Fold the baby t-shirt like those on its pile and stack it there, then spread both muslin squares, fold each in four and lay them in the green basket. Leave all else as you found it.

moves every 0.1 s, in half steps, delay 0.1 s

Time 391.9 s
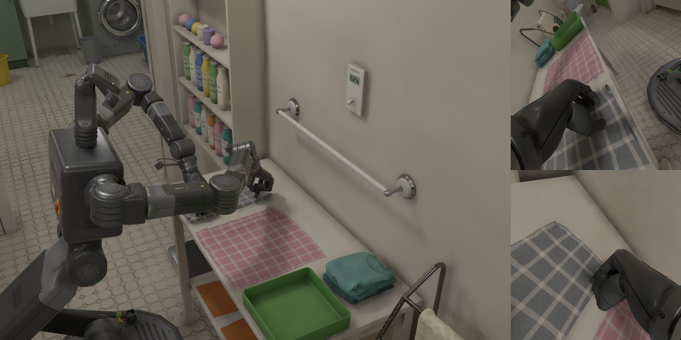C530 R496767667484598486573521565000t521544580i517548625m506544575r490540566l478539560e472709579 L441767645500600500448500586034t515478624i521428625m504428625r488428622l472426609e386680718

R477500534 L485498521
R476506536 L483504521
R483510525e482500527 L489510514
R492510511 L495510505
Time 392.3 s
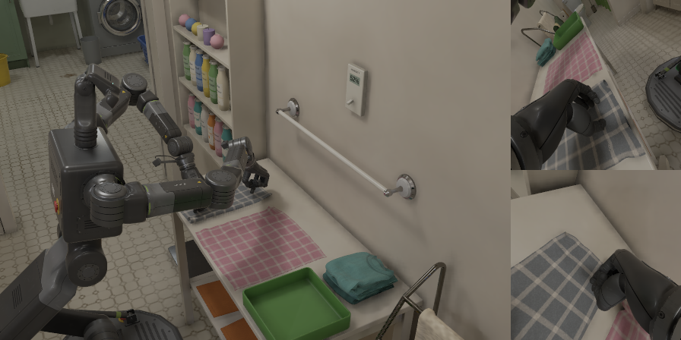C530 R491767674484598486573521565000t521544580i517548625m506544575r490540566l478539560e468709586 L438767650500600500448500586034t515478624i521428625m504428625r488428622l472426609e380681720

R498506500
hold
hold
hold
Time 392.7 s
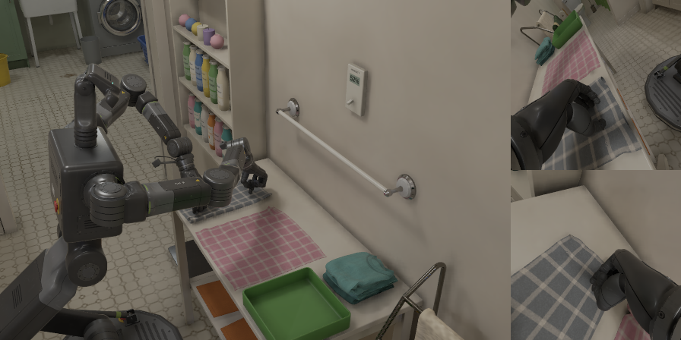C530 R490769676484598486573521565000t521544580i517548625m506544575r490540566l478539560e467709588 L438768651500600500448500586034t515478624i521429625m504428625r488428622l472426609e380682721

R501500494 L498500498
R502500492 L501500494
R505500487 L504500489
R508500481 L507500485
R514500474 L508500481
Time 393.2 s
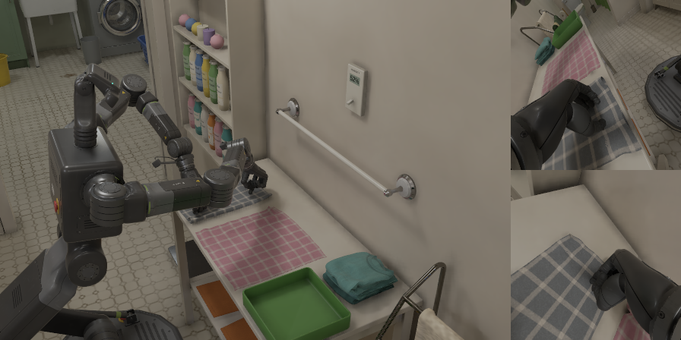C530 R491769674485598486573521565000t521544580i517547624m506544575r490540566l478539560e469709586 L438769650500600500448500586034t515478624i521429625m504429625r488428622l472426609e382682720

R514500474 L510500480
R508500481 L507500485
Lm500500501
Ri500502501
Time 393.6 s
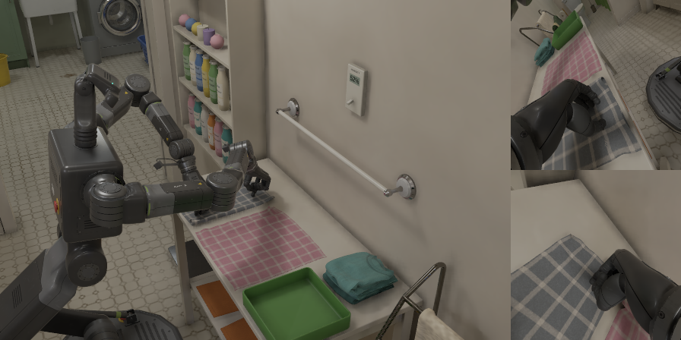C530 R493769671484598486573521565000t521544580i517546624m506544575r490540566l478539560e470709583 L440769647499600500448500586033t515478624i521430625m504429625r488428622l472426609e385681718

Li500498501
Ri500503501
Ri499503501 L498500500
R496500499 L496500499
R493500496i499504501 L490502498
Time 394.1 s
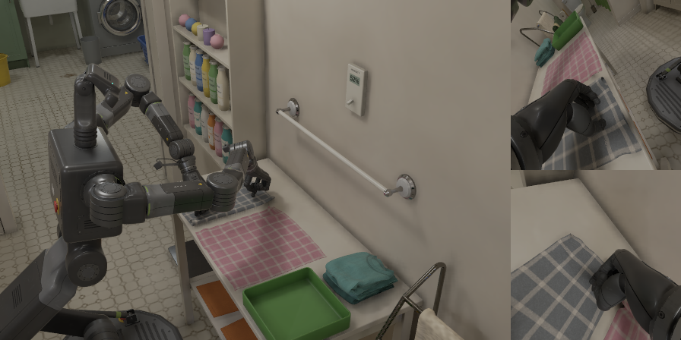C530 R493769670484598486573521565000t521544580i517547624m506544575r490540566l478539560e470709582 L440768647500600500448500586034t515478624i521429626m504429626r488428622l472426609e384681719

R487500495 L486502499
R481500494 L480502498i500499500
R477500493i499504501 L476502499
R477500491 L474502499m500499500e481508510
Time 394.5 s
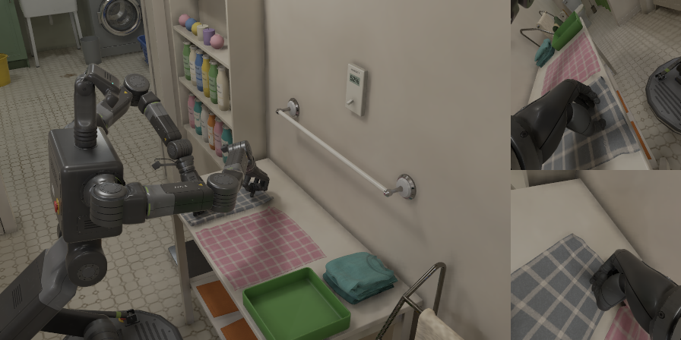C530 R491769670485598486573521565000t521544580i517547624m506544575r490540566l478539560e471710582 L438768647500600500448500586034t515478624i521428626m504429626r488428622l472426609e383681719

R477500491i499505502 L472502498e480518510
R477500493 L474502497i500501499e479516512
R479500494 L478502497e481514510
R483502494 L482500498e481516510
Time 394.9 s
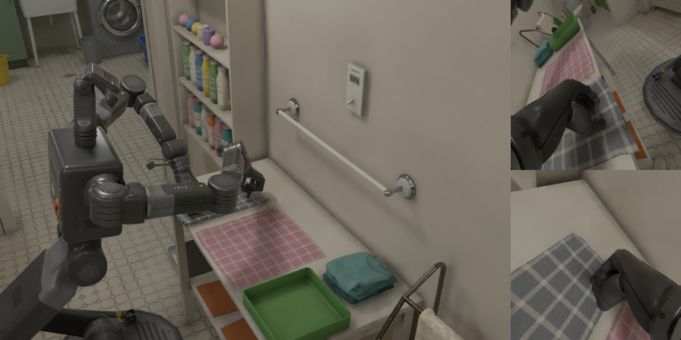C530 R487769669485598487573520565000t521544580i517550625m506544575r490540566l478539560e472710580 L433768647500600500448500586034t515478624i521428626m504428626r488428622l472426609e379683721

R487504495i500501500 L486500499e487518505
Le491510506
Ri500500501
Lm500501500
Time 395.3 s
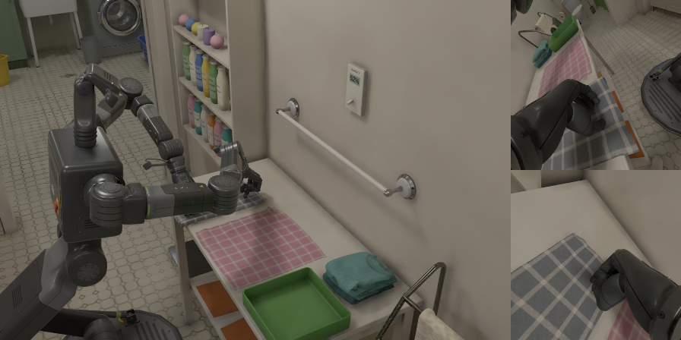C530 R485769668485598487573520565000t521544580i517550625m506544575r490540566l478539560e472710579 L430769647500600500448500586034t515477624i521429625m504428625r488428622l472426609e376686723

Ri500501500
R496502497i500501500
hold
Lt501501501i500500501
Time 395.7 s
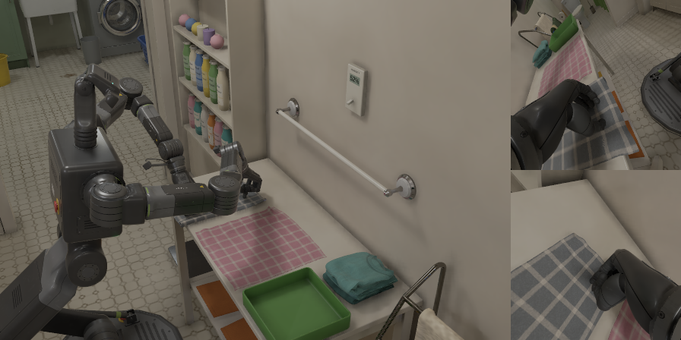C530 R485769668485598486573521565000t521544580i517547624m506544575r490540566l478539560e472710579 L430769647500600500448500586034t515477624i521429625m504428625r488428622l472426609e376686723

hold
R498494498i499504501 L498496498t501501500
R500486500 L498488498e493504503
R502472498 L500476500e487506503
R504456493i500502501 L498464502e478502508
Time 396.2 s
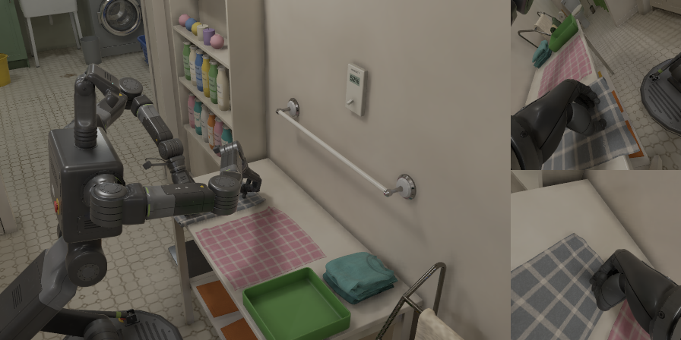C530 R485768668484598486573521565000t521544580i517547624m506544575r490540566l478539560e472710579 L430768647500600500448500586034t515478625i521429626m504429625r488428622l472426609e375686723

R507448485 L498458502t500499500
R510446480i500501500 L498458502
R508458481e510474484 L498468500
R504476489 L498484500
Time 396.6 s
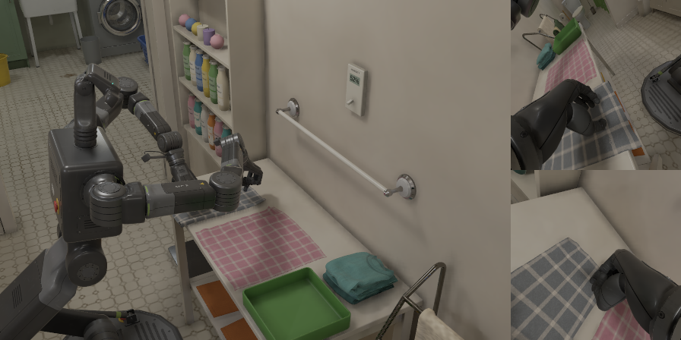C530 R486759666485598486573521565000t521544580i517548625m506544575r490540566l478539560e474705577 L430760648500600500448500586034t515478624i521429626m504429625r488428622l472426609e371685724

R499492496
hold
hold
hold
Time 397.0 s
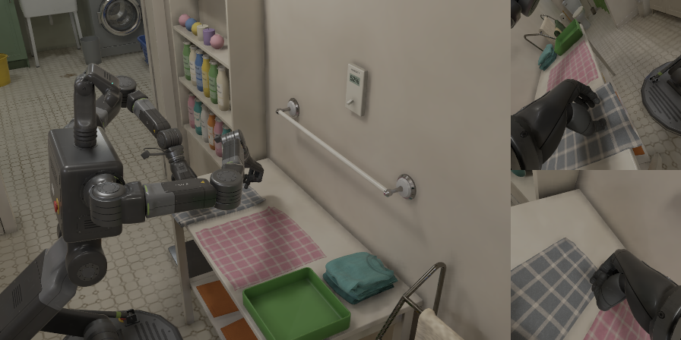C530 R487756665484598486573521565000t521544580i517548624m506544575r490540566l478539560e475703575 L430758648500600500448500586034t516477624i521429626m504429625r488428622l472426609e370684724

hold
hold
L499500496
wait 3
B497500500
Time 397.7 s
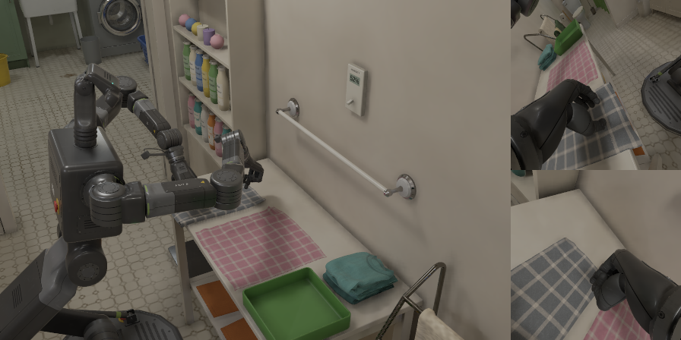C530 R487756665484598486573521565000t521544580i517548624m506544575r490540566l478539560e475703575 L430759648500600500448500586034t516477624i521429626m504429625r488428622l472426609e371684724

B485500500
B469500500
R491490492502500498500 B457500500
B453500500
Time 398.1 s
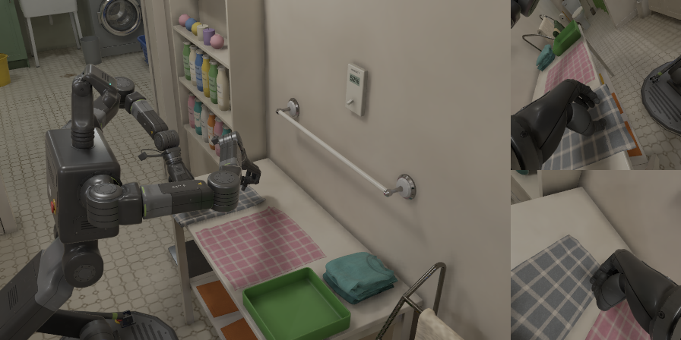C530 R482757663484598486573522565000t521544580i517548624m506544575r490540566l478539560e469703572 L425759645499600500448500586034t516477624i521429626m504429625r488428622l472426609e365684721

B457500500
B469500500
R509508504 B486500500
hold
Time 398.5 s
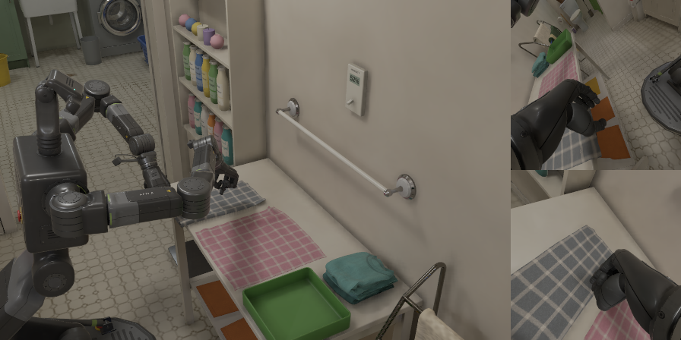C530 R464755653485598487573520565000t521544580i517548624m506544575r490540566l478539560e453703564 L407758636500600500448500586034t516477624i521429626m504429625r488428622l472426609e349684713

hold
hold
hold
hold
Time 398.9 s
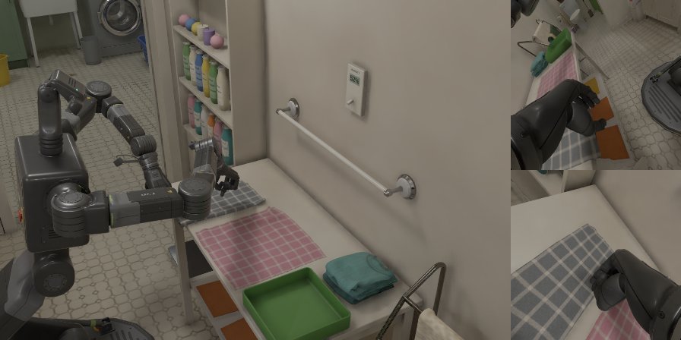C530 R465757654484598487573521565000t521544580i517548624m506544575r490540566l478539560e452703564 L409759637499600500448500586034t516477624i521429626m504429625r488428622l472426609e349685713

L496496497
hold
hold
hold
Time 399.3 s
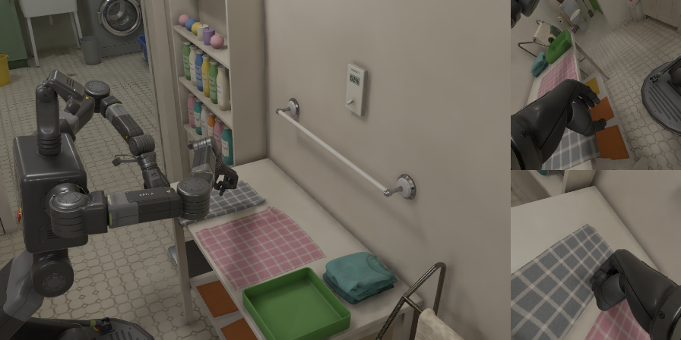C530 R464756654485598487573520565000t521544580i517548624m506544575r490540566l478539560e452703564 L408758637500600500448500586034t516477624i521429626m504429625r488428622l472426609e348684713

hold
Rt500500501
Rt499499515i499513504m500500509r500499503
Rt497483537i500531505m499508529r500499520l501498512
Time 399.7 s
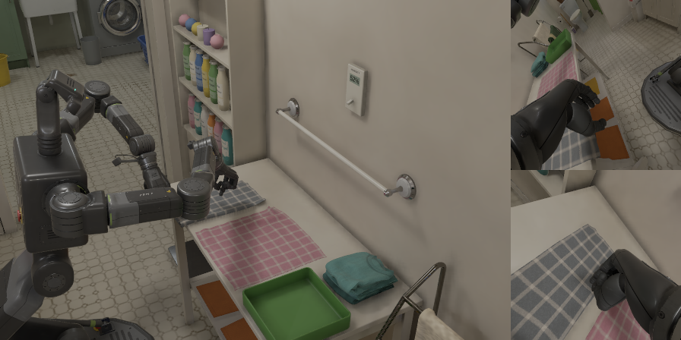C530 R464756654484598487573520565000t521544585i517552626m506543577r490540567l478539560e452703564 L408758637500600500448500586034t516477624i521429626m504429625r488428622l472426609e348684713

Rt495456541i502543502m498536546r498523548l499508536
Rt496450526i504538498m498558538r497558550l494539546
Rt497462505m499551518r498560530l493560529
Rt499482497i502515496m500526503r500538506l496550506
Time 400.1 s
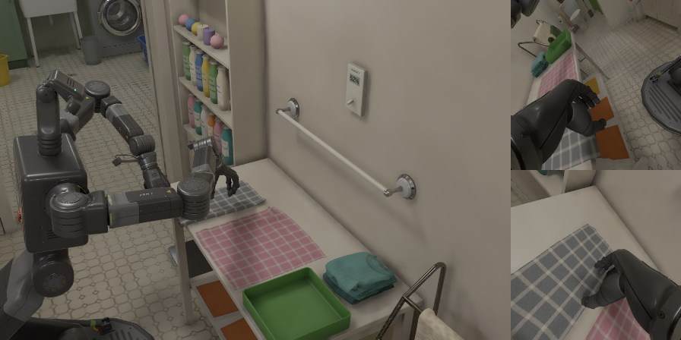C530 R464756654484598487573520565078t516499626i519594627m504589626r487578622l475561606e452703564 L408758637500600500448500586034t516477624i521429626m504429625r488428622l472426609e348684713

Rm500510499r500516498l499529494
Rr500509498l500512495
R499498496t500502501i501502500m500499500r500503499l500504498 Lt499501500m500499500
R501494478506494493500t500505502i501500500m500499500 L499498504495496495500
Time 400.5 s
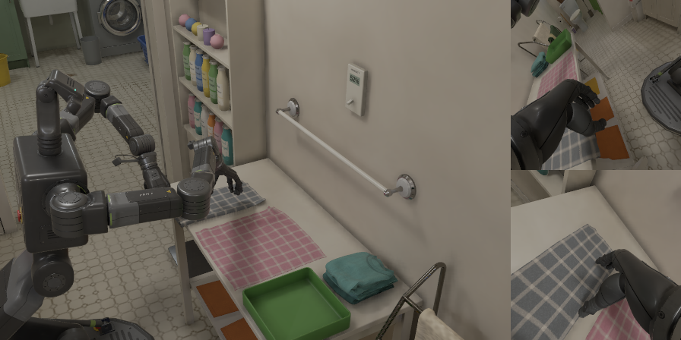C530 R464756654484598487573520565096t515488623i521602625m504606625r487605622l472603603e452703564 L408758637500600500448500586034t515477624i521429626m504429625r488428622l472426609e348684713

R500488453513488486500t500501500i500501500l500501500 L501496513488490489500r500499500l500499500
R497486438518486483500t500502501i500498501r500496500l500498501 L501496516482486488500
R491488435518484483500t500507502i500494501m500497500r500493500l501495503 L501496516482486486500t500501500i500499500
R486492438518484483500t500502501i500501500m500499500r500499500l500501500 L500498518482486486500
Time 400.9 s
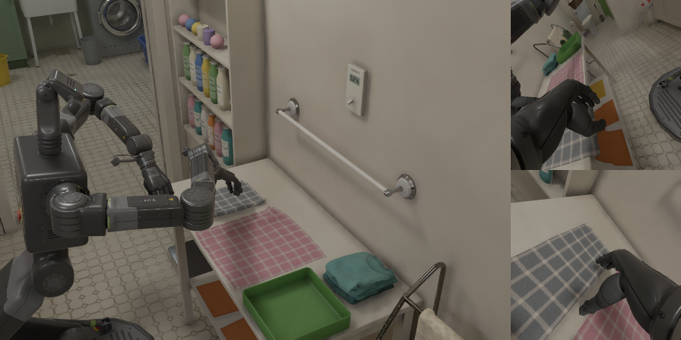C530 R465755645495600495569507572096t515491624i521601626m504604625r488602622l472602604e456704552 L408758639507599491443511581035t515478624i521429626m504428625r488427622l472426609e341687715

R482494441518484483500t500503500i500498499m500494500r500496500l500499501 L500498518482484486500m500499500r500499500l500499500
R475496444520484484500i500497499r500495500l500496502 L500500518484484487500
R469498443522486484500t500503499i500494500m500494500r500495500l500495503e496516413 L499500516486484487500t500501500i500499500
R461498441523488486500t499503499i500495500m500495500r500495500e490520412 L497500516488484487500
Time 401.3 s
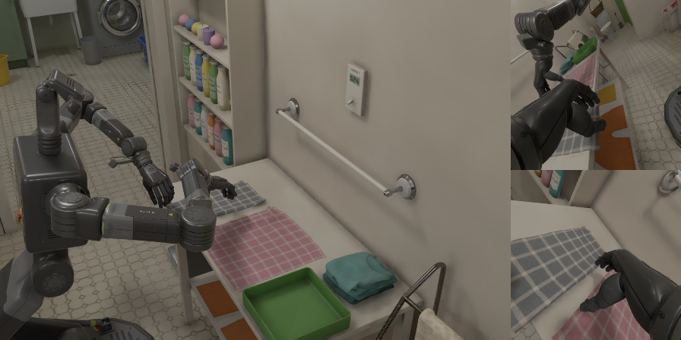C530 R460754633508599511559486580085t516497625i521596625m504597625r488595622l472597606e457708529 L409758644520596480435528571037t515479624i521427626m504427625r488427622l472425609e327693716

R455498440523490486500t499505500i500494500m500494500r500495500l500496502e483526413 L497500516488484487500m500499500r500499500l500499500
R451500441523490486500t500505500i500495500m500495500r500495500l500495502e479530416 L497502516488484487500
R449500442524490484500t500506500i500495500m500495500r500495500l500495502 L497504516488484487500t500501500i500499500
R449502451522490484500i500495500m500495500r500495500l501495501 L495504515488482489500m500499500r500499500l500499500
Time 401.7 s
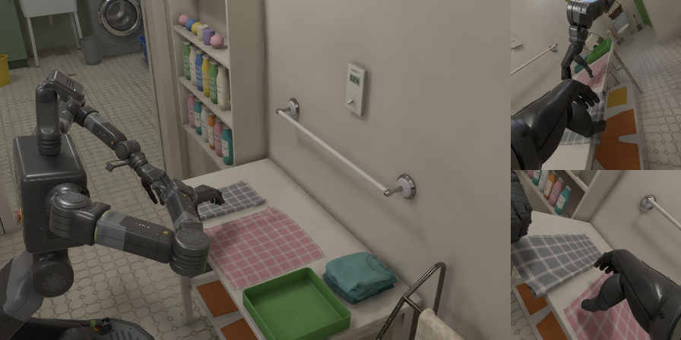C530 R452754623516595527551469580074t515502624i521590625m504591625r488590622l472592608e455712516 L409758647529592475431539562038t515479624i521427626m504426625r488426622l472424609e321695716

R451500459521490486500t500505500i500495500m500495500r500495500l500495500 L495504515488482487500e461520492
R456502468519490488500t500505500i500495500m500495500r500496500l500496500 L495506513490484488500
R462504478516492491500t500505500m500495500 L496506511492488488500
R467506483514496493500t500504500i500497500m500499500r500497500l500498500e472520470 L496504509494488489500e460536486
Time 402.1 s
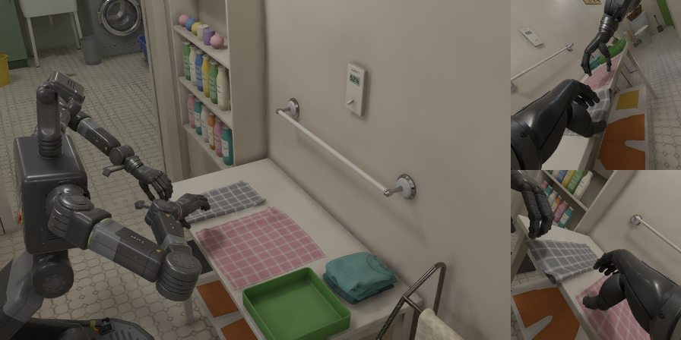C530 R442754615523587543541451577060t515509624i521583625m504584625r488584622l472585609e447721500 L408760650541587472429550549039t515480624i521426626m504425625r488425622l472423609e312699715

R470508486513496495500t501515499i500492499m500496499e483510484 L496506509496490489500e456548485
R472510488511496494500t500502500i500499500m500499500e477522481 L494510511496488491500e457548483
R473512490509496496500t500510499i500495500m500495500 L492512511496488491500e464536486
R471512490511498494500t499497500i500501500m500497500r500498500l500498500 L494508511494488489500e470522488
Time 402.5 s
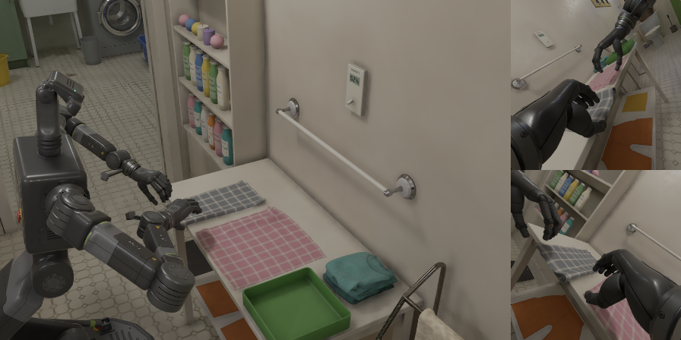C530 R436756613525583550537444574048t515517624i521579625m504581625r488582622l472583609e442725496 L408761652549583472429556543039t515480624i521426626m504425625r488425622l472423609e305707712

R468518489516496493500 L494514511493486486500e479516492
R467522491518494492500t500498500i500501500m500501500r500496500l500497500 L496514511491486484500
R475524495518494492500t501505500i500497500m500499500 L493514513491484484500
R482524500518494492500t500501500i500499500r500499500 L496516511493484486500
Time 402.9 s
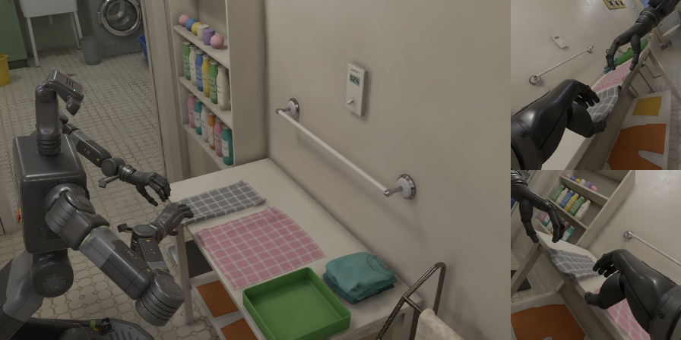C530 R430759612527576559532435569048t515517624i521578625m504580625r488578622l472580609e437730492 L407763654559576473431565533039t515480624i521426626m504425625r488425622l472423609e302709711

R488520508516496493500t500502500i500499500r500499500 L496514509495486487500
R493520513513496495500t500498500m500498500 L498514508495488487500
R494520517511496494500 L499514506495490487500
R492522519511496494500 L501516506495490487500
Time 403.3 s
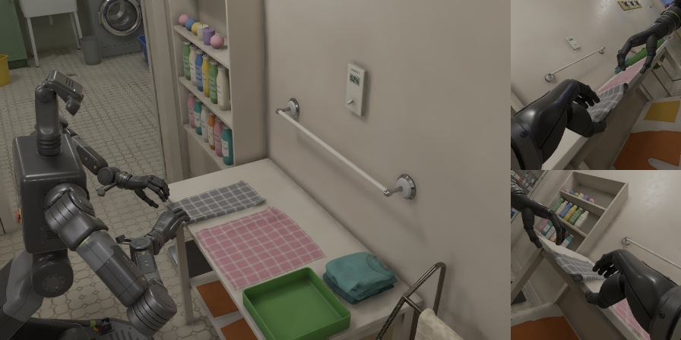C530 R428764614529567569526426562044t515518624i521577625m504577625r488577622l472580609e431739491 L407766656569568476436573523039t515480624i521426626m504425625r488425622l472423609e302713710

R494520521511498496500 L501514506495488485500
R494516517509498496500 L499512504496490489500
R498508510 L500506502
R500502502
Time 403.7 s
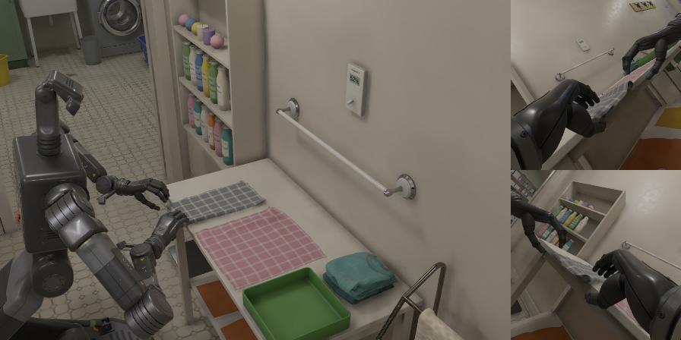C530 R426768618529562573523422558045t515517624i521577625m504577625r488577622l472580609e429743494 L407769658576562478441579517039t515480624i521426626m504425625r488425622l472423609e302716709

R500498500502500500500
hold
hold
hold
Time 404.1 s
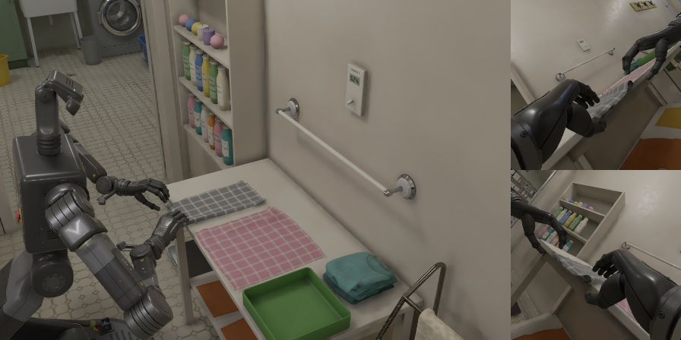C530 R426768618529561573523421557045t515517624i521577625m504577625r488577622l472580609e428744494 L407769658576562478440579517039t515480624i521426626m504425625r488425622l472423609e303716709

hold
R502500498
L502498500
hold
R502498500
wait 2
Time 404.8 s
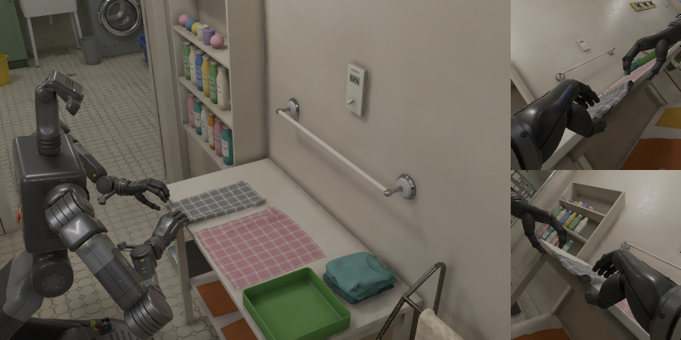C530 R427768618529561573523421557045t515517624i521577625m504577625r488577622l472580609e428744494 L408769658576562478440579517039t515480624i521426626m504425625r488425622l472423609e303716709

R502502509t500499500m500501500r500501500 L510504490t500502500i500499500m500499500r500499500l501499500
R507504518 L523508478i500498500m500498500r500498500l501498500
R511506527e511508527 L537510469t500503500i500497500m500497500r500497500l500497500
R512506529e512508529 L544510466m500498500
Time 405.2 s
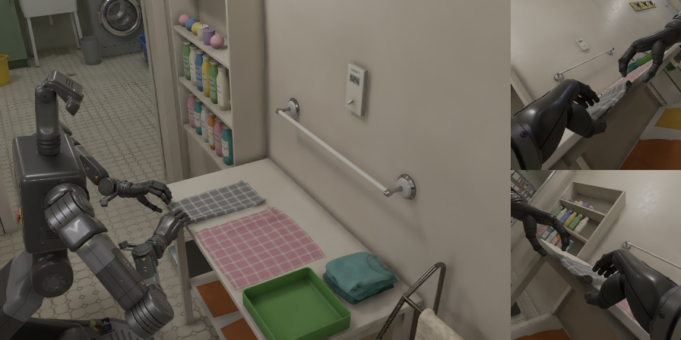C530 R428769622529561573523421557046t515517624i521577625m504578625r488578622l472580609e429745497 L412770654576562478440579517043t514482624i521424626m504423625r488423622l473421609e306722708

R512508533e512510533 L546508467r500499500
R513506533 L542504474
R514500531 L536500485
R513498527t500501500i500499500m500498500r500498500l500498500 L530496494500500498500t501499500i500501500m500502500r500502500l500501500
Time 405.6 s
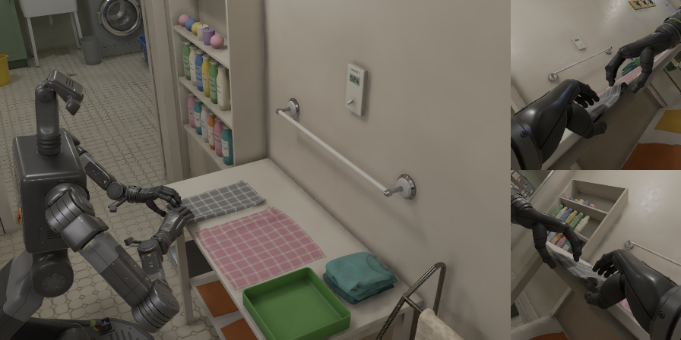C530 R430770628529561573523421557046t515517624i521577625m504578625r488578622l472580609e431747503 L420772649575562478440579517046t514483624i521423626m504423625r488422622l472420609e311729706

R508496518t500504500m500499500 L520492500
R506494511t500502500m500499500l500498500 L511490504t500497500i500504500m500503500r500503500l500504500
R502492502t500503500i500499500m500499500r500497500l500497500 L500488508t500497500m500501500r500506500l500507500
R500490500t501510499i500494500m500497500r500495500l500495500 L494488511t501490499i500506499m500502500r500506500l500507500
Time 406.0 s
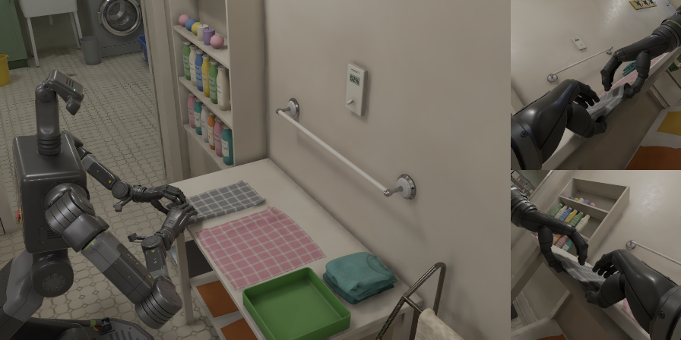C530 R432769632529561573523421557042t515519624i521576625m504576625r488576622l472578609e432748507 L424770650576561478441579517041t515482624i521425626m504425625r488425622l472423609e314731706

R499490496t500503500i500496500m500496500 L489490512t500496500i500503500m500504500r500503500l500502500
R499492496t500502500i500496500m500496500r500495500l500496500 L489490514t500495499i500505499m500503499r500505500l500504500
R497494495t499500500i500496500m500496500 L489492514t499501500i500502500m500502500r500502500l500501500
R497496495t500502500m500496500r500495500l500495500 L489492512t500497500i500505500m500505500r500504500l500504500
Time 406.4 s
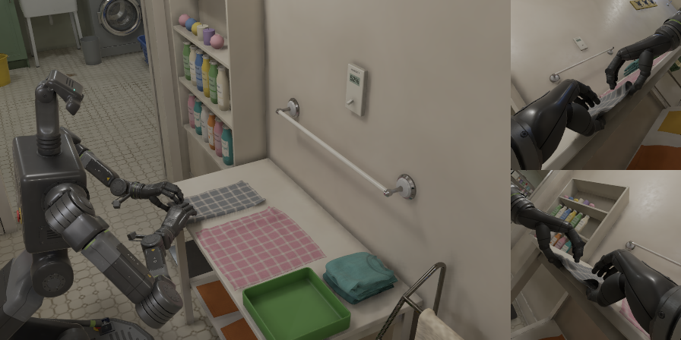C530 R432768631529561573523421557033t515524624i521571625m504572625r488570622l472572609e432747506 L422769653576561478441579517030t515475624i521431625m504429625r488431622l472429609e312728707

R497498493i500496500m500496500 L490494510
R497498493t500502500i500496500m500496500r500495500l500495500 L490496508t500497500i500505500m500505500r500504500l501505500
Rt500503500i500496500m500496500 L491496506t500497500m500505500
R497498495t500505500i500496500m500496500r500495500l501495500 L493496505t500497500i500505500m500505500r500505500l500505500
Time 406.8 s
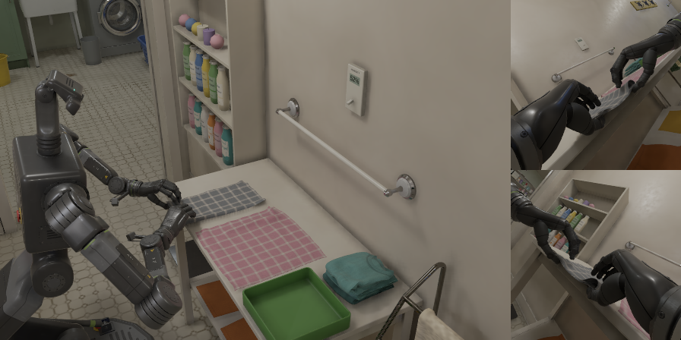C530 R431768630529561573523421557025t515526624i521565625m504567625r488564622l472567609e432747505 L420768655576561478441579517023t515473624i521436625m504434625r488435622l472434609e310725708

R497500493t500503500i500496500m500496500 L493498503t500497500m500505500
R497500493t500503500i500496500m500496500r500495500l500495500 L494500501t500497500i500505500m500505500r500505500l500504500
R497500495t500503500i500496500m500496500r500495500l500495500 Lt499497500i500505500m500505500r500506500l500505500
R497502495i500496500m500496500r500495500l500495500 L496502499t499496500i500505500m500505500r500506500l500505500
